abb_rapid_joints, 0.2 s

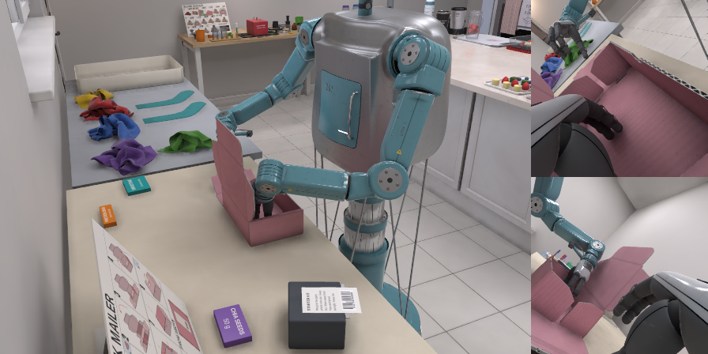R joints -3 46 -11 89 136 -57 -104, 388 -240 83, 30 65 -70, 31 63 72, 56, tips 18 9 125, 21 80 125, 4 80 125. L joints 30 17 -36 86 60 -78 -62, 418 65 16, 2 -1 -100, 6 100 -1, 78, tips 14 0 124, 21 -93 125, 4 -93 125. Torso joints 357. Base. Camera 891 1106 718, -38 -81 -44, -90 44 -3
T_ROB_R: MoveAbsJ [-2.5,45.8,-11.2,89.2,136.0,-56.7,-103.6], vmax, fine, tool0;
T_ROB_R: g_MoveTo 55.9;
T_ROB_R: Set_thumb [18.2,9.2,124.9];
T_ROB_R: Set_index [20.9,79.9,125.2];
T_ROB_R: Set_middle [3.8,80.3,124.7];
T_ROB_L: MoveAbsJ [29.8,16.7,-35.7,86.0,59.8,-78.1,-62.2], vmax, fine, tool0;
T_ROB_L: g_MoveTo 78.0;
T_ROB_L: Set_thumb [14.0,-0.3,123.8];
T_ROB_L: Set_index [21.0,-93.2,125.3];
T_ROB_L: Set_middle [3.8,-93.3,124.5];
Set_torso [357.5];
Set_base [0.0,0.0,0.0];

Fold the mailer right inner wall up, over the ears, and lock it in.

T_ROB_R: MoveAbsJ [0.5,41.9,-12.3,79.5,135.0,-62.1,-108.5], vmax, fine, tool0;
T_ROB_R: g_MoveTo 52.3;
T_ROB_R: Set_thumb [16.0,12.4,124.2];
T_ROB_R: Set_index [21.0,80.0,125.1];
T_ROB_L: MoveAbsJ [29.2,16.6,-35.7,83.6,60.1,-77.1,-64.2], vmax, fine, tool0;
T_ROB_L: g_MoveTo 75.9;
T_ROB_L: Set_thumb [15.1,-1.6,124.3];
T_ROB_L: Set_index [21.1,-92.2,125.5];
T_ROB_L: Set_middle [3.9,-93.5,125.6];
Set_base [0.0,-0.1,0.0];
